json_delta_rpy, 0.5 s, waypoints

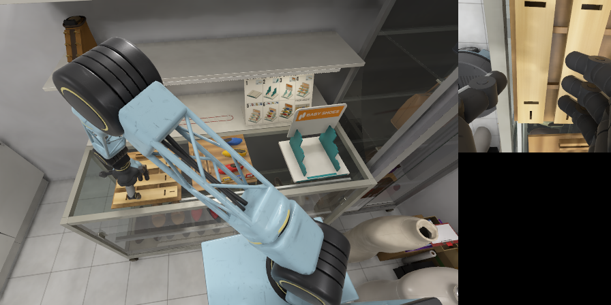R 533 496 1015, 3 0 -100, 100 -8 3, 66, tips 0 -46 176, 30 43 178, 0 43 178, -30 43 178. Base. Head -12 53. Camera 12 188 1870, 59 -12 -80, -20 -98 0

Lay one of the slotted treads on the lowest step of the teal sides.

{"arm": {"position": {"x": -5.7, "y": 2.0, "z": -80.5}, "grip": 0.44, "thumb": {"thumb_x": 0.0, "thumb_y": -0.5, "thumb_z": 0.0}, "middle": {"middle_x": 0.0, "middle_y": -0.2, "middle_z": 0.0}, "ring": {"ring_x": 0.0, "ring_y": 0.4, "ring_z": 0.0}}}
